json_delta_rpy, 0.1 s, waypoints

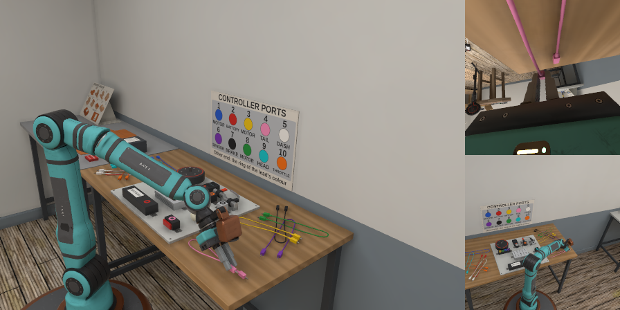R 232 -598 50, -8 -72 -69, 99 -11 0, 12. Base. Camera -463 -1189 725, 72 61 -33, 66 -75 3

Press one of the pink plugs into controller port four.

{"arm": {"position": {"x": 26.9, "y": 59.0, "z": 42.1}, "rotation": {"roll": 15.5, "pitch": -1.6, "yaw": 23.4}, "grip": 0.00}, "base": {"forward": -0.5, "left": -0.7, "turn_left": 0.0}}
